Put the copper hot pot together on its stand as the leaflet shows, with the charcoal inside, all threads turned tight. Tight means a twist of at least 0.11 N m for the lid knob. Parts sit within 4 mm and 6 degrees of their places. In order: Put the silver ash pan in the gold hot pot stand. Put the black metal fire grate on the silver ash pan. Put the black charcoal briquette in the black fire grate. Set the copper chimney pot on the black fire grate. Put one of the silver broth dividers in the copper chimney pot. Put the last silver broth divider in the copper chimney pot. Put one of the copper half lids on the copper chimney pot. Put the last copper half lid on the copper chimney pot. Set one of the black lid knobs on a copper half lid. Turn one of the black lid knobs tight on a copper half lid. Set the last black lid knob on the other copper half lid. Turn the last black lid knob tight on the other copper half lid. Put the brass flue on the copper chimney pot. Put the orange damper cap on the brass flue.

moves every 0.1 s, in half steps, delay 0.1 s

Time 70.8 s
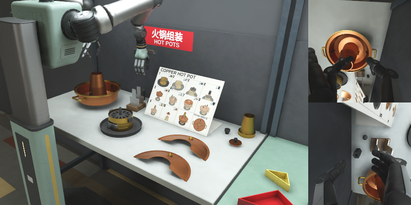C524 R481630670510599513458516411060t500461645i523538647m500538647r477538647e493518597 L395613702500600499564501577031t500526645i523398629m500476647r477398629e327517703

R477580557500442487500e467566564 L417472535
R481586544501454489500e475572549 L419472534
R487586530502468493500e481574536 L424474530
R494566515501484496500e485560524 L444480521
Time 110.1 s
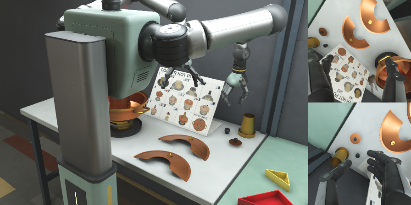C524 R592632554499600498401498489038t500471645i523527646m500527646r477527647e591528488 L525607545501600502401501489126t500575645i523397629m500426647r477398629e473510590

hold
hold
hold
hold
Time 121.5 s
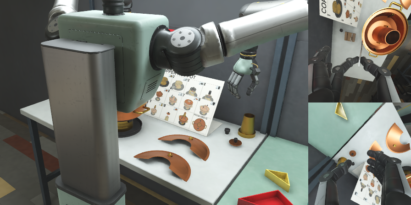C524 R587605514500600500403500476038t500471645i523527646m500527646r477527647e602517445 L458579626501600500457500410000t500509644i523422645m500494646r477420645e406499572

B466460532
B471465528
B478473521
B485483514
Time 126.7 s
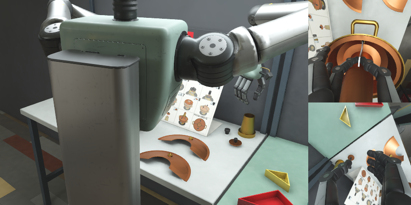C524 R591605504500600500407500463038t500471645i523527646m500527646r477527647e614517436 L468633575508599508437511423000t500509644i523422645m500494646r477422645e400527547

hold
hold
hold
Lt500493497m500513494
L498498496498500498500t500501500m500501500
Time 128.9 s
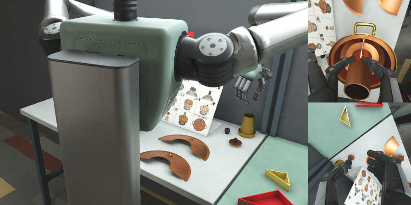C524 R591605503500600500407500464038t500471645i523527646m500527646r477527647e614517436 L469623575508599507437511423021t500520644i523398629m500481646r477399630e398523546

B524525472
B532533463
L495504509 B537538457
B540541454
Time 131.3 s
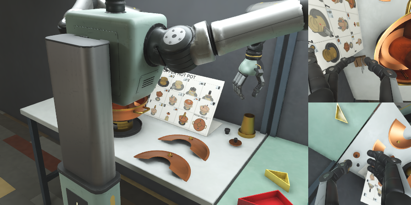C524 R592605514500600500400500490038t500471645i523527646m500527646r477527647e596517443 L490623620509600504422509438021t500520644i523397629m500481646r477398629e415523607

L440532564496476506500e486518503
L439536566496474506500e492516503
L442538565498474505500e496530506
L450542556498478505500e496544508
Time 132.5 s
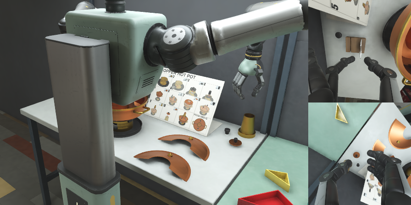C524 R591605514500600500401500490038t500471645i523527646m500527646r477527647e596517443 L468641645500600500445500416021t500520644i523397629m500481646r477398629e411536609

hold
L494510500
L490524501
L490536501
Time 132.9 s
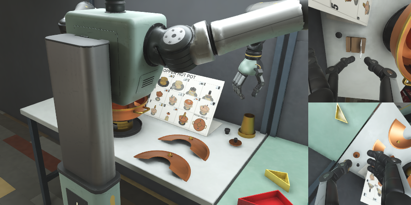C524 R591605514500600500400500490038t500471645i523527646m500527646r477527647e596517443 L467642645500600500445500416021t500520644i523397629m500481646r477398629e411537609

L494542500
L497538499
L499528498
L499516496
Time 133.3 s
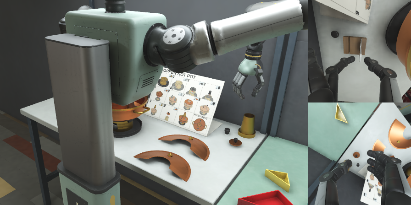C524 R591605514500600500400500490038t500471645i523527646m500527646r477527647e596517443 L466651646500600500445500416021t500520644i523397629m500481646r477398629e412541609

hold
hold
Lt500499500m500501500
Lt500496500m500505500
hold
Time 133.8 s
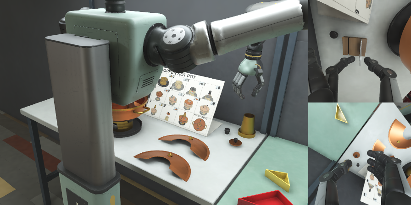C524 R591605514500600500400500490038t500471645i523527646m500527646r477527647e596517443 L466653646500600500445500416021t500520644i523397629m500481646r477398629e412543609

Lt500496500m500505500
Lt500496500m500505500
Lt500496500m500505500
Lt500496500m500505500
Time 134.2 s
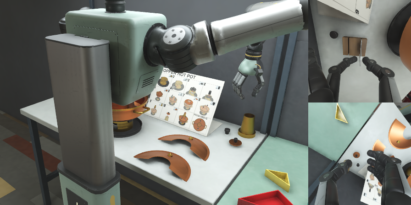C524 R591605514500600500400500490038t500471645i523527646m500527646r477527647e596517443 L466653646500600500445500416010t500515644i523397629m500488647r477398629e412543609

Lt500496500m500505500
Lt500496500m500505500
Lt500496501m500505500
Lt500498501m500501500
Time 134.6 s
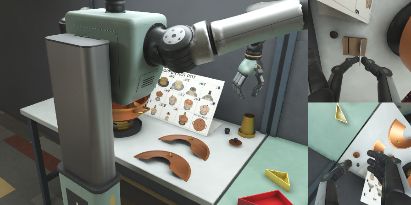C524 R591605514500600500400500490038t500471645i523527646m500527646r477527647e596517443 L466653646500600500445500416001t500511645i523397629m500493647r477398629e412543609

Lt500496498i500502502m500509496r500501501
Lt500490494i500506505m500518490r500506505
Lt500486492m500524486
Li500506505m500522487r500506505
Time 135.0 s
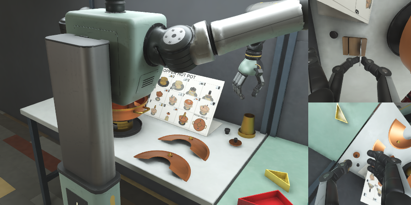C524 R591605514500600500400500490038t500471645i523527646m500527646r477527647e596517443 L466653646500600500445500416000t500510644i523401632m500495646r477401632e412543609

L499496498t500486493i500506505m500522488r500506505
L499488498i500506505r500507505
L499476498i500507505r500507505e504482501
L499466496r500507504
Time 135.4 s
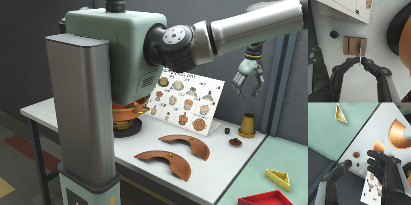C524 R591605514500600500401500490038t500471645i523527646m500527646r477527647e596517443 L466652646500600500445500416000t500510644i523407637m500495646r477408638e412542609

L499460498r500507504
L497464499i500502501r500506504
L497470499t500486493i500502501r500507503
L497484497i500503502r500504502
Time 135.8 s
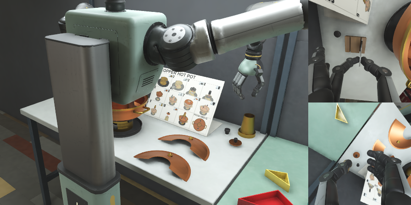C524 R591605514500600500401500490038t500471645i523527646m500527646r477527647e596516443 L466644646500600500445500416000t500510644i523412641m500495646r477415642e411538609

Li500503502
L499498498r500503501
Li500501500
hold
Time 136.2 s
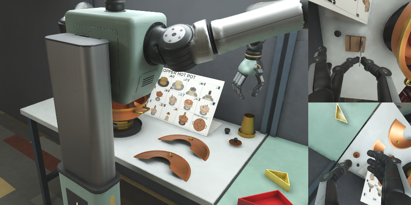C524 R591605514500600500400500490038t500471645i523527646m500527646r477527647e596516443 L466643646500600500445500416000t500510644i523415642m500495646r477421644e410537609

B497505504
Li500503501 B490515510
B482525517
Li500505502 B476534523
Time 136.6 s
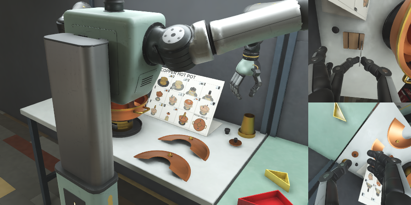C524 R588606517499600500401499488038t500471645i523527646m500527646r477527647e593516445 L459643646499600500447500415000t500510644i523417643m500495646r477422645e405537608

Li500505502 B471541529
B467547532
B465549534
B464550535
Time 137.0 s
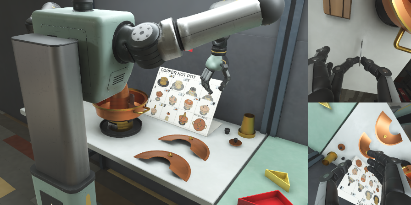C524 R557605529500600500402500479038t500471645i523527646m500527646r477527647e573516457 L418643646500600500455500411000t500510644i523422645m500495646r477422645e371537604

B465550535
B466548534
B469543531
B474536526
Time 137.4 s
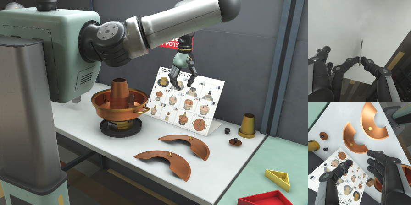C524 R524605540500600500405500469038t500471645i523527646m500527646r477527647e548516470 L373643642500600500465500406000t500510644i523423645m500495646r477422645e332537595

B481528519
B488518512
B494508506
hold
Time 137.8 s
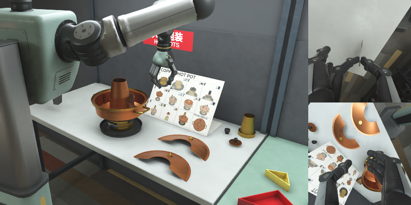C524 R507604544500600500407500464038t500471645i523527646m500527646r477527647e532516476 L351643637501600500470500405000t500510644i523423645m500495646r477422645e309537587

hold
hold
hold
L502486494500508500500
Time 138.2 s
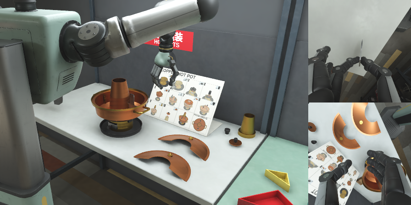C524 R509605544500600500407500464038t500471645i523527646m500527646r477527647e532516476 L352643637500600500470500405000t500510644i523423645m500495646r477422645e308537587

L515472491500520500500
R502500498 L535462483500538500500
L549456479498554502500
L554456476498562502500
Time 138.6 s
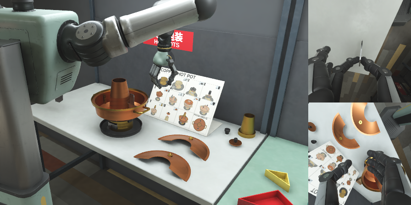C524 R508605544500600500407500464038t500471645i523527646m500527646r477527647e531516476 L357637635500600500450500413000t500510644i523423645m500495646r477422645e309534587

L554460474498564500500e539466507
L550464474498564500500
L550464476498564500500
L552466474498564500500
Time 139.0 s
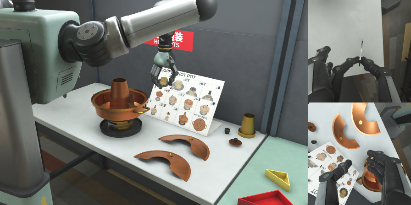C524 R508605544500600500407500464038t500471645i523527646m500527646r477527647e531516476 L369629630499600499415498448000t500510644i523423645m500495646r477422645e316527588

L552466476498564500500
L552466474496564500500e548470503
L552468476498562500500e550468500
L552468476498564500500
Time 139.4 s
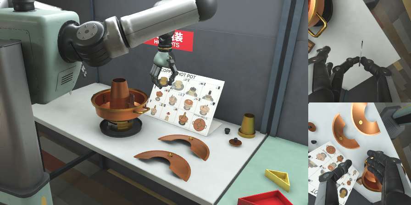C524 R508605544500600500407500464038t500471645i523527646m500527646r477527647e531516476 L381622625498600497400498495000t500510644i523423645m500495646r477422645e324520588

L552468474496564500500
L552468474496564498500
L550470476498562498500
L550472476498562498500e552472492
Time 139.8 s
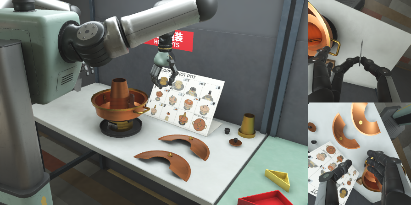C524 R508605544500600500407500464038t500471645i523527646m500527646r477527647e531516476 L393615620497600496409499542000t500510644i523423645m500495646r477422645e334514588

L552470476496564498500
L550472476496562498500
L550474476496562498500
L550474476496564496500e548494493
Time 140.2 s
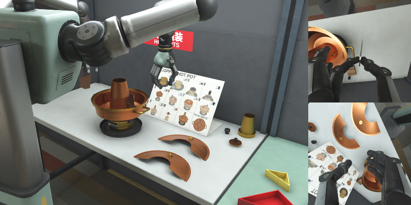C524 R508605544500600500407500464038t500471645i523527646m500527646r477527647e531516476 L405609615495600495440502580000t500510644i523423645m500495646r477422645e344508586

L548476476496564496500e546496493
L548480474496564496500
L550482474496562496500
L550484476496562496500
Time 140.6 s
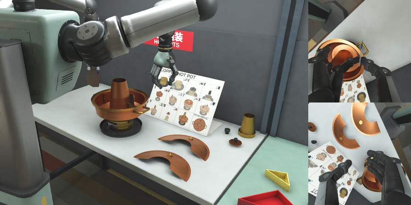C524 R508605544500600500407500464038t500471645i523527646m500527646r477527647e531516476 L416605610495600493485506599000t500510644i523423645m500495646r477422645e354505583

L550488476496564496500
L550494476496564496500
L548504476496562496500
L546522477496560496500
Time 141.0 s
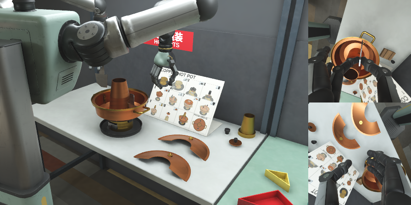C524 R508605544500600500407500464038t500471645i523527646m500527646r477527647e531516476 L428603605494599492534510594000t500510644i523423645m500495646r477422645e366503579

L541536481498552496500e548530495
L523538488498532496500
L508532493498514498500
L498518498
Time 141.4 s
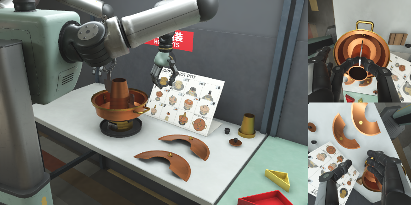C524 R508605544500600500407500464038t500471645i523527646m500527646r477527647e531516476 L436611602493599491562511578000t500510644i523423645m500495646r477422645e375507577

L496504498t500485493m500521489
hold
hold
hold
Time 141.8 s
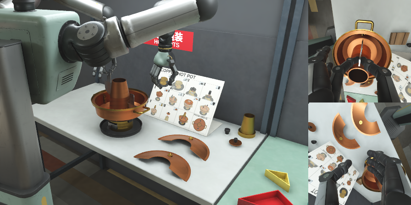C524 R508605544500600500407500464038t500471645i523527646m500527646r477527647e531516476 L436612602493599491563511577000t500509644i523423645m500494646r477422645e376509578

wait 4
L496498498
hold
L496498498
hold
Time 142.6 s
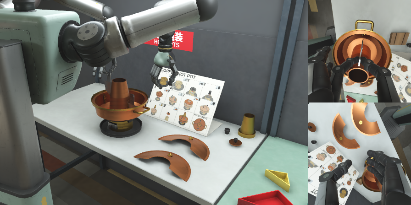C524 R508605544500600500407500464038t500471645i523527646m500527646r477527647e531516476 L436612602493599491563511577000t500509644i523423645m500494646r477422645e376509578

hold
L492504501
L488512501500502502500
L488516501
L494516500
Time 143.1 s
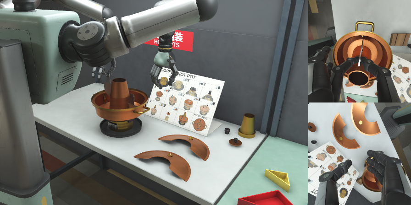C524 R508605544500600500407500464038t500471645i523527646m500527646r477527647e531516476 L435614602492599491563512577000t500509644i523423645m500494646r477422645e376509578

L494516500
L494514500e501520508
L492516501e499526512
L492516501e501524510
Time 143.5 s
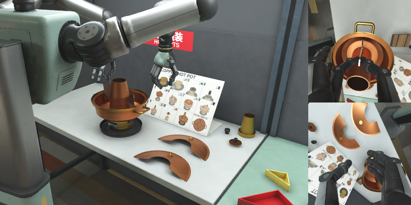C524 R508605544500600500407500464038t500471645i523527646m500527646r477527647e531516476 L434618603492599491563512577000t500509644i523423645m500494646r477422645e376512579

L494516500
L498516498
L498522498
L498528500
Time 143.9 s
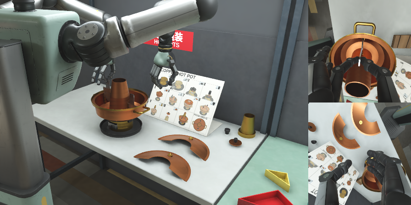C524 R508605544500600500407500464038t500471645i523527646m500527646r477527647e531516476 L434622603492599491563512577000t500509644i523423645m500494646r477422645e376516581

L496532500
L496532498
L496530498
L498524498
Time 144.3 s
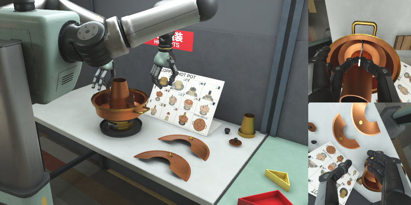C524 R508605544500600500407500464038t500471645i523527646m500527646r477527647e531516476 L434630603492599491563512577000t500509644i523423645m500494646r477422645e377521582

L498514498
hold
hold
hold
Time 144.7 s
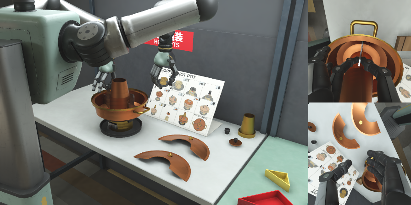C524 R508605544500600500407500464038t500471645i523527646m500527646r477527647e531516476 L434633603492599491563512577000t500509644i523423645m500494646r477422645e378523583

hold
L496498496500498500500t500493497m500512495
Lt500500499m500501500
Lt500501500m500499500
hold
Lt500501500m500500499
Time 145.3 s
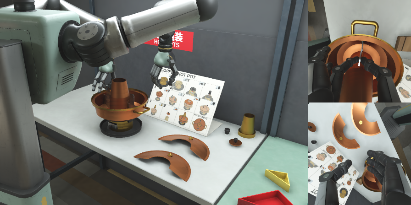C524 R508605544500600500407500464038t500471645i523527646m500527646r477527647e531516476 L434633603492599491563512577001t500511644i523423645m500493647r477422645e377523583

Lm500499500
L498490498t500505500i500498499m500495500r500498499
L498478498t500510500i500488494m500489499r500488494
L496464498i500483491r500483491
L496458498i500486492m500493500r500484490
